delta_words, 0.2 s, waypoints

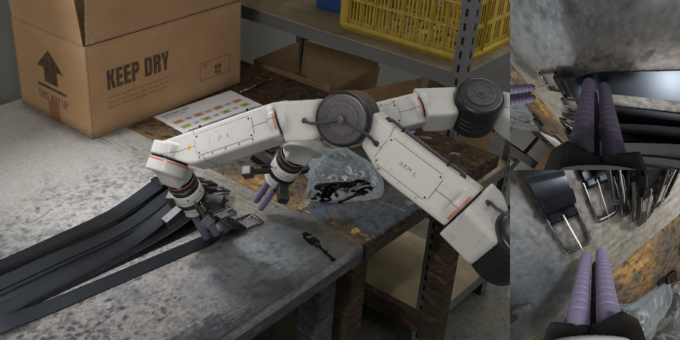R 37 997 1624, -37 87 32, -83 -47 31, 10. L -80 1015 1520, 33 91 26, -71 42 -57, 10. Camera 1035, 1 49 87, 100 -2 0

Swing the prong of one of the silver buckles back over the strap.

R left 6 up 7 near 5 tipnear 1 tipleft 1 close 1 L right 1 down 2 tipaway 0 open 1
